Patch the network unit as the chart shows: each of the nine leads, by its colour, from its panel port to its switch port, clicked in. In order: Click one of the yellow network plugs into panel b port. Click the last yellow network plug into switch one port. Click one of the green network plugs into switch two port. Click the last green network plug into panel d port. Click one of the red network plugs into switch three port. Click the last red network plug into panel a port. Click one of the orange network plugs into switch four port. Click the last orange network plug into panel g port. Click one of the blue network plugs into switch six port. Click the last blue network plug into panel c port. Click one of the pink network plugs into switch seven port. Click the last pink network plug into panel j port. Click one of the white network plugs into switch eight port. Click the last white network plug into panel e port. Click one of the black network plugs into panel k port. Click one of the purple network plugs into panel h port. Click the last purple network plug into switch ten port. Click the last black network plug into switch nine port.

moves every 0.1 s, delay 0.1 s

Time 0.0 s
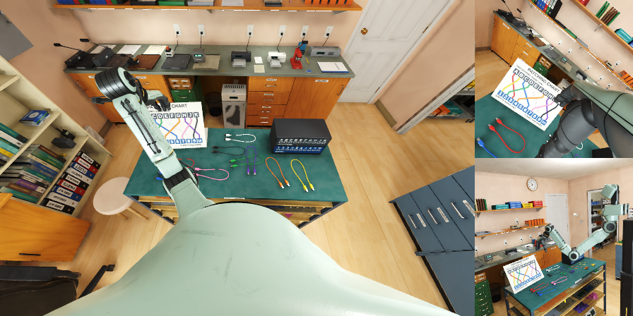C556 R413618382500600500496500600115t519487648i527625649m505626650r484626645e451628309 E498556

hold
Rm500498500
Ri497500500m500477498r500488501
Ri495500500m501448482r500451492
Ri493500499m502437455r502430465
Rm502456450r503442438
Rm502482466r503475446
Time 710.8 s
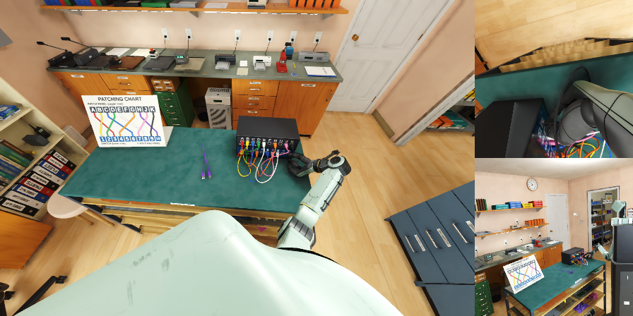C552 R572673387437513577498598483003t519541648i521573650m508552589r487548579e549649282 E559552

Rt502518494i503481493r500500496
Rm500500496r500500496
Ri503483494m500500496r500500497
Rt502516495m500500496r500500497
Rm500500496r500501497
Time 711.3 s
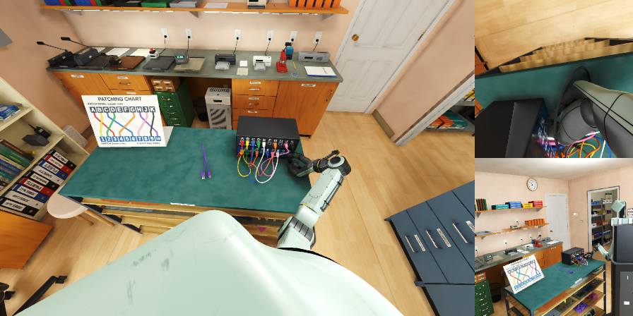C552 R572674387437513577498598482000t520544647i522569649m508552584r487548574e549649282 E559552

Rt502517494m500500496r500501497
hold
R500500499i503482493m500500497r500501497
R500500498
R500500496m500501498r500501498
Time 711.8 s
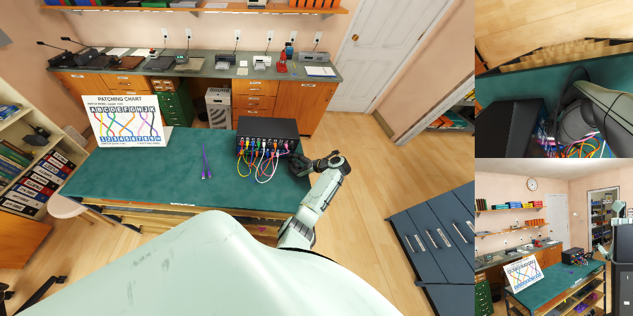C552 R572674387437513577498598482000t520544648i522569649m508553578r487550570e549649282 E559552

R499500495
R499500494m500501499r500502499
R500500493
R499499489500501500500
R498498484501502500500
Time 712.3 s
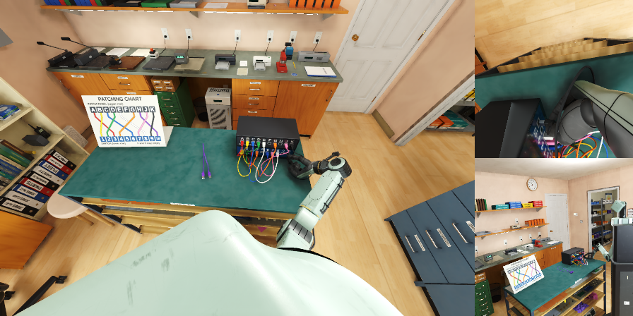C552 R572674384437513577498598482000t519543648i522569649m508554576r487552567e548650281 E559552

R496495477502504500500
R494493471503505500500
R492491468503506500500
R490488468503506500500
R489481474503504500500
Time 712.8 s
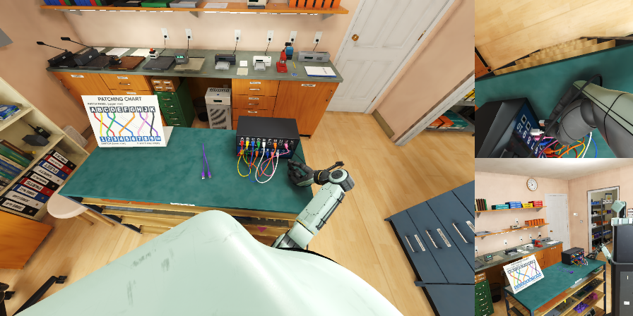C552 R570670371444511582498599486000t519543648i522569649m508554576r487552567e540658268 E559552

R490473483502503500500
R489469494
R486469502500499501500
R480475510500497501500
R475483515499496500500
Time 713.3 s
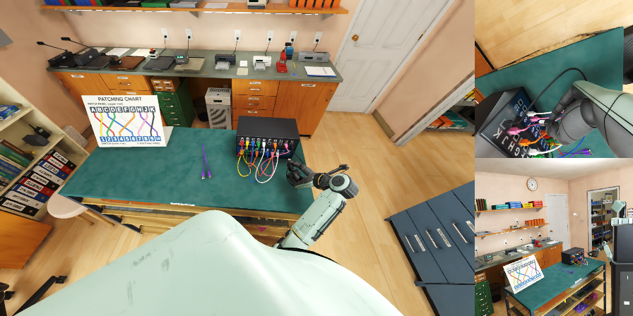C552 R563656364449509585497599488000t519543648i522569649m508554576r487552567e535661263 E559552

R472491519498495500500
R472498521498494501500
R474503521498494501500
R478506521498494501500
R482506517498495501500
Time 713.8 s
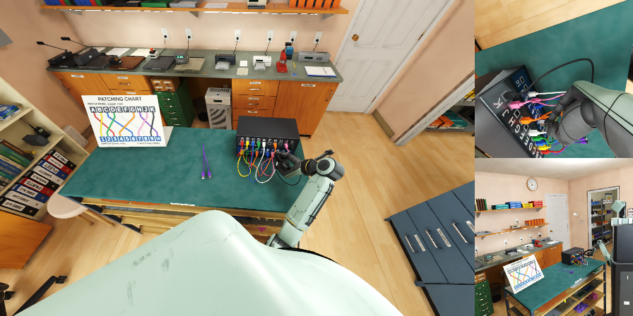C552 R548652374441511580498599485000t519543648i522569649m508554576r487552567e535659271 E559552

R487504512498497500500
R494502506
hold
hold
hold
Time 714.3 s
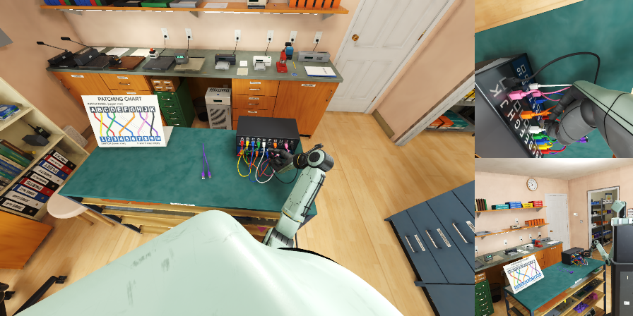C552 R542654379437513577498598482000t519543648i522569649m508554576r487552567e534657275 E559552

hold
R501501508503499500500
R502502516505499501500
R503502518505500501500
R502501516504500501500
R501500510503500500500
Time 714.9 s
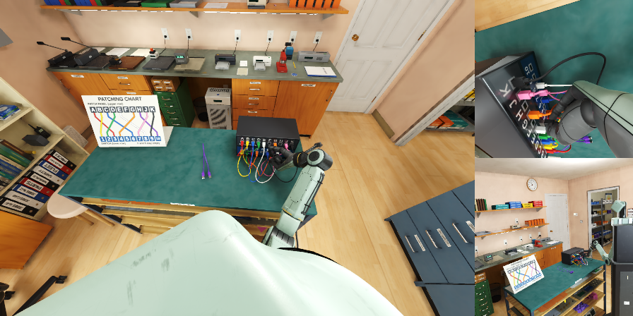C552 R543655385436508577497599487000t519544648i522569649m508554576r487552567e535656277 E559552

R501500506
R500499504
R500499503
R500500503
R500500504
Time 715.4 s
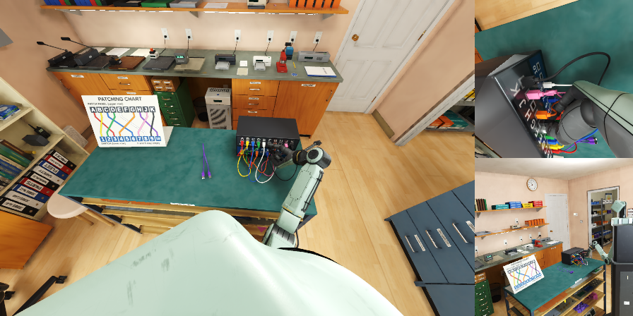C552 R543655388436506577497599490000t519544648i522569649m508554576r487552567e535656279 E559552

R500499504
R500499504
R500499504
hold
hold
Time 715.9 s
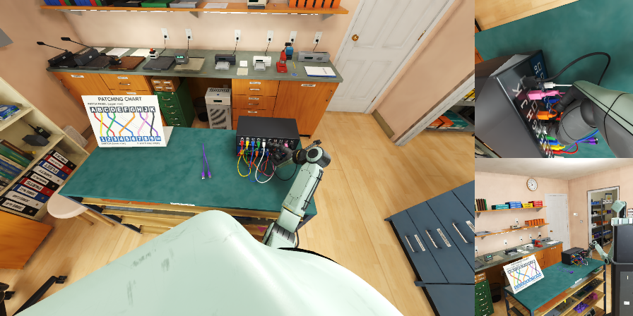C552 R543655389436506577497599490000t519544647i522569649m508554576r487552567e536655280 E559552

R500499504500500500500
R500499504499500500500
R499499504
R500499503499500500500
R501499503499497500500
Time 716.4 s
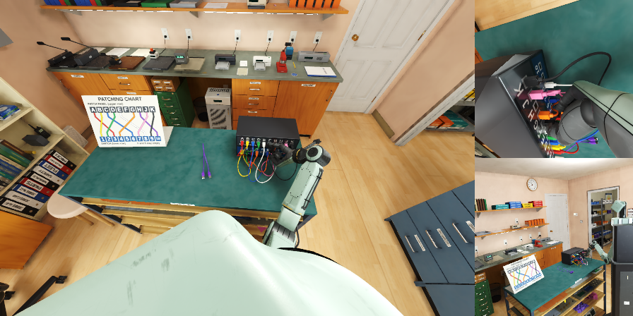C552 R543655390436507577497599488000t519544647i522569649m508554576r487552567e536655280 E559552

R502499504499495501500
R501499504499499501500
R498499502499504500500
R496499502500507499500
R496499502501507499500
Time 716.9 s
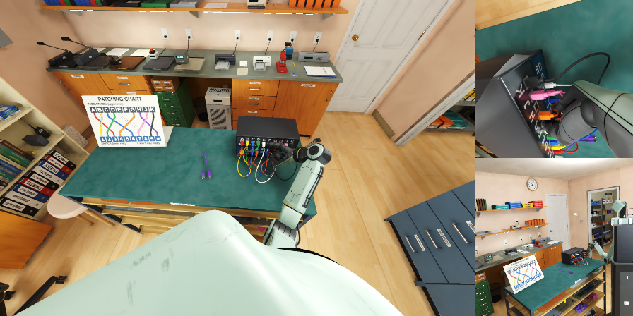C552 R543655390436509576496599486000t519544647i522569649m508554576r487552567e537654282 E559552

R499499503501501500500
R501499503500496500500
R502499503500496500500
R501500503
R500499503500500500500
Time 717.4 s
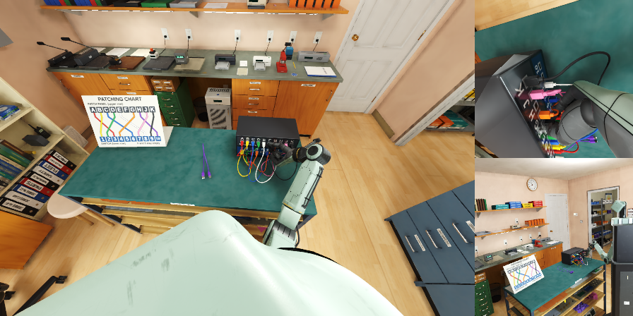C552 R543655390436509576497599486000t519544647i522569649m508554576r487552567e536654281 E559552

hold
R500500502
R500500501
R500500500
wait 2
Rt502515495i503484494m500500501r500499501
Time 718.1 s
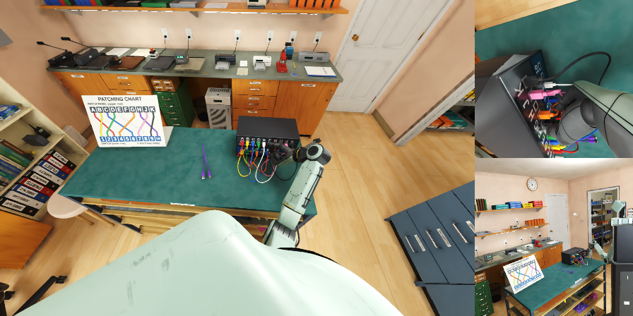C552 R543655390436509576497599486000t519544647i522569649m508554576r487552567e536654281 E559552

Rt501506498i501493498m500500502r500498505
Rt501496500i500503500m500500507r500497509
Rt501493501i499507501m500499508r500500508
Rt501493501i499507500r500499507
Rt500496501i499506501
Rm500500503r500499503
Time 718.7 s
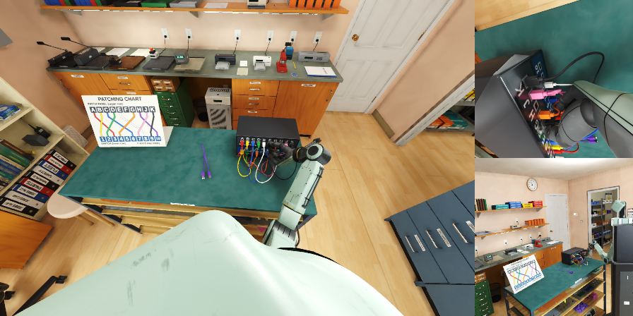C552 R543655390436509576497599486008t520537648i521576650m508553585r487549578e536654281 E559552

hold
R502499497m500500503
R506498493m499500502
R510497488i500498500m499500502
R513495484
R515495482i500498499m500500501
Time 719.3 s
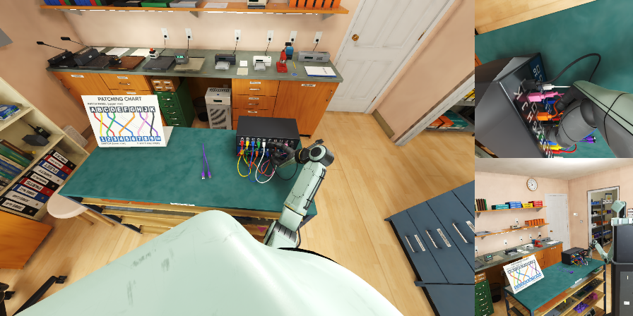C552 R546654387436509576497599486010t520536649i521578651m508553589r487549580e537655280 E559552

R514495482i500498499
R513496485
R511497488
R506498493
R502499497
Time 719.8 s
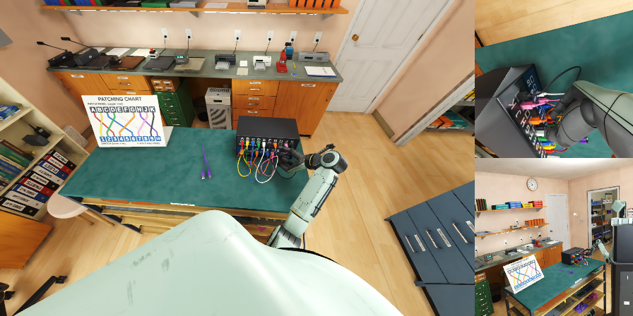C552 R553652378436509576497599486009t520536649i521576650m508553589r487549580e540655276 E559552

hold
hold
hold
hold
R500492497t500499500i500502500
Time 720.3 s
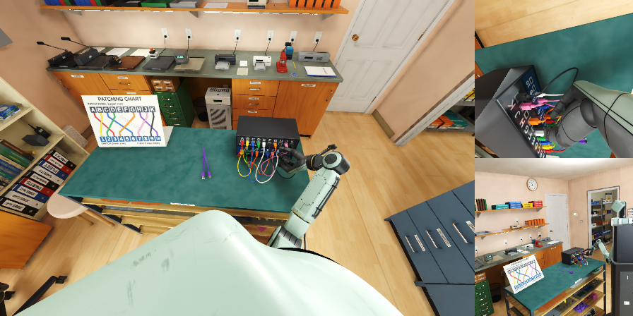C552 R554651378436509576497599486009t520536649i521576650m508553589r487549580e540655276 E559552

R499482495
R496474495500500499500
R489470496501500496500t500499500
R475472503502500492500
R461477511502499488500
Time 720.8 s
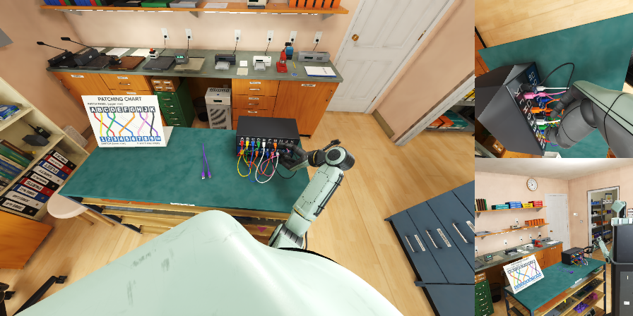C552 R551641376437510577500599487011t520535649i521577650m508553590r487549580e541654278 E559552

R452484515502499484500
R450491515502500483500
R450497513501500483500
R450499512501500482500
R450500511501499482500
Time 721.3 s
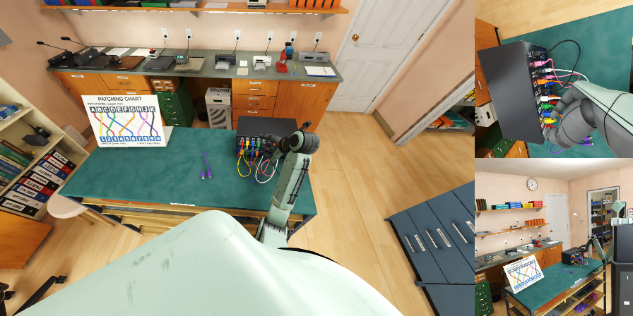C552 R527634383442526577529595490011t520534649i521577650m508553590r487549580e528654285 E559552

R451501511500499483500
R451502510501499483500
R451503509502499483500
R452506507502498483500
R454509506503498483500
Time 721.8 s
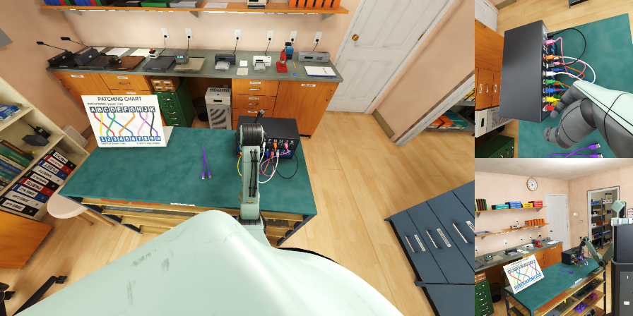C552 R500636388452543576559580492011t520534649i521577650m508553590r487549580e508654288 E559552

R458514506503497483500
R463518506504497483500
R466521506504496483500
R468521506503495483500
R469521507502495483500
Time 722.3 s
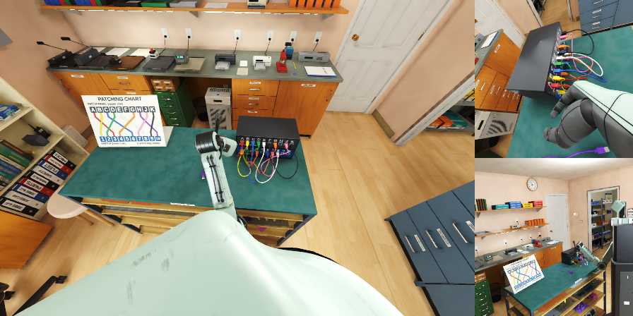C552 R478645392463553577583556501011t520534649i521577650m508553590r487549580e494655283 E559552

R470522509501494484500
R470521511499494484500
R471518512498495483500
R473516512498495483500
R475515510498495485500
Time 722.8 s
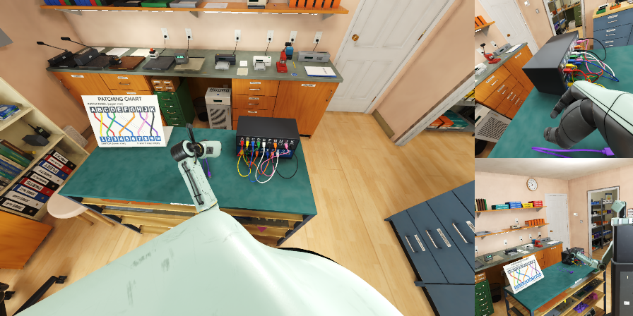C552 R461657397474563573596526511011t520534649i521577650m508553590r487549580e484654283 E559552

R479512508499495487500
R483509506499495489500
R489507504499496492500
R492505503500497494500
R496503501500498497500
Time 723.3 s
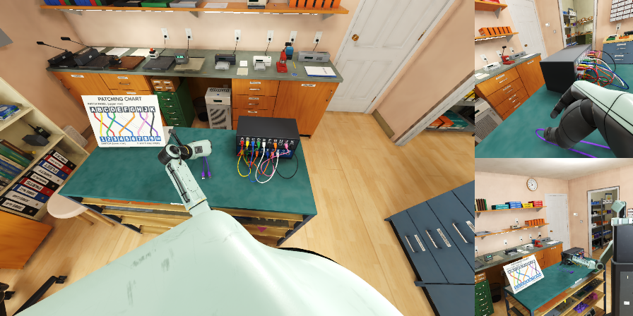C552 R451663401484570569598503519011t520534649i521577650m508553590r487549580e477650285 E559552

hold
hold
hold
hold
R500503505t500502500i500499500
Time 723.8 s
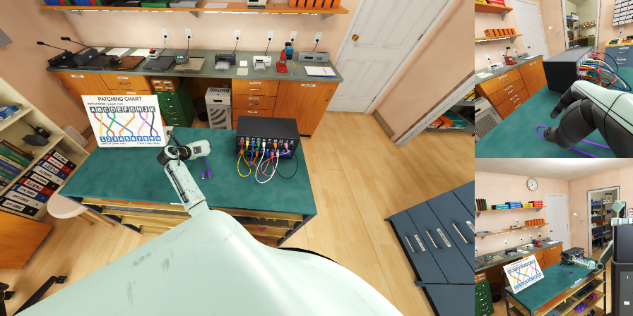C552 R450664402485571569598500521011t520534649i521577650m508553590r487549580e477650285 E559552

R499507509t500504500i500497500
R498511512t500506499i500496499m500500499r500500499
R498512514t500501500i499500500m500499500r500499500
R498510512t500501500i500499500
R499509507500500499500t501507498i501493498m500500498r500500498
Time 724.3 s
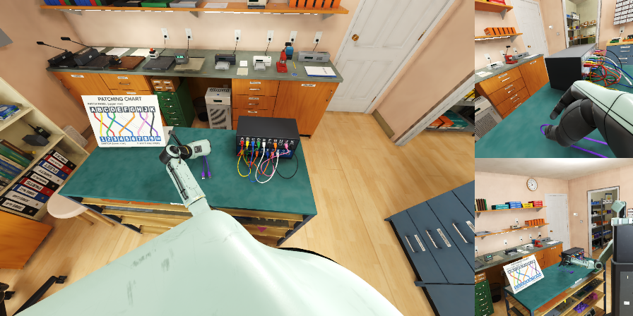C552 R449668407485571569598500521005t520539648i521574649m508552589r487549579e476647288 E559552

R499505503t500500501i500500501m500501500r500501500
Rt500501500i500500501
Rt500506498i501495498m500500498r500500498
Rt500498500i500501500m500500501r500499500
Rt500499501i500500501
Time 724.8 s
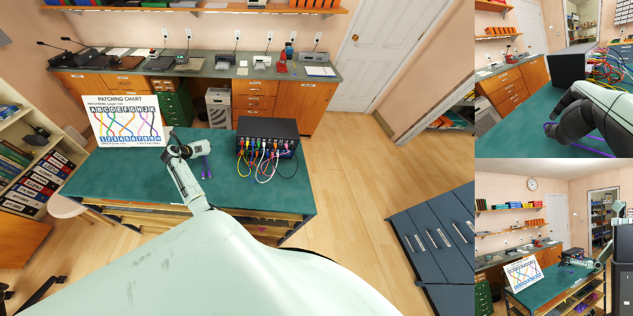C552 R449671409486571569598499521000t520543648i522571649m508553588r487549579e475646290 E559552

Rt499500502i499501502r500500502
Ri500496500
Rt500506500i501494500
Rt500506500i501494500
Rt500506500i501495500
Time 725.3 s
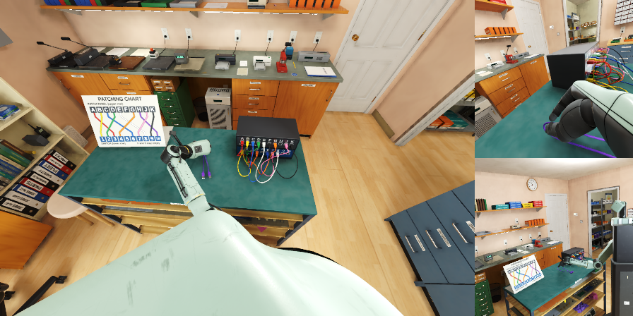C552 R449671409486571569598499521000t519545649i522568650m508553590r487548580e475646290 E559552

Rt500506499i501494499
Rt500508499i501493499
Rt500506499i501495499
Rt500509497i501493498m500500499r500500499
Rt501514495i502487496m500499496r500500496
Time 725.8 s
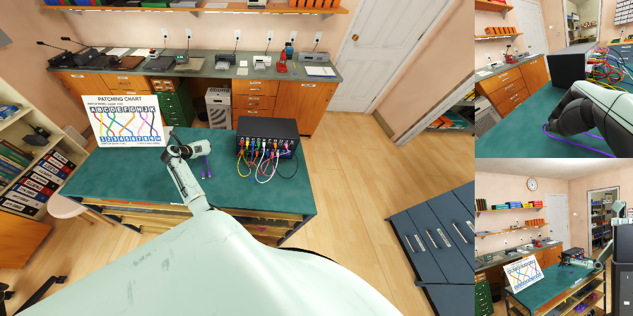C552 R449671409486571569598499521000t520547650i522565651m508553590r487548580e475646290 E559552

Rt501518493i503483494
Ri502484494m500500496r500500496
Rt500518494m500500496r500500497
Rm500500496r500500497
Rm500500496r500500497
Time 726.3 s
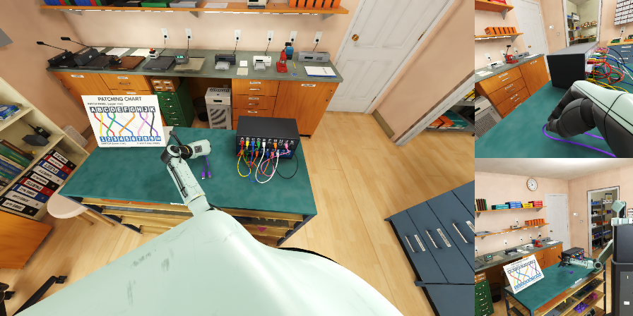C552 R449671409486571569598499521000t520549649i522564651m508552584r487549575e475646290 E559552

R501493498m500500496r500501497
R501485494m500500496r500501497
R501475490m500500497r500501497
R502467487m500501497r500501497
R501462486500501501500r500501498
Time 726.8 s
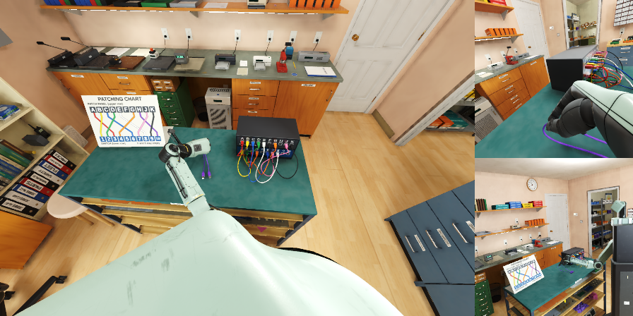C552 R449665406486571569598499521000t520549649i522564651m508552578r487550570e475647288 E559552

R499459485m500501499r500502499
R493458485500502502500
R487459485500503503500
R482459486499503504500
R480460487499503505500
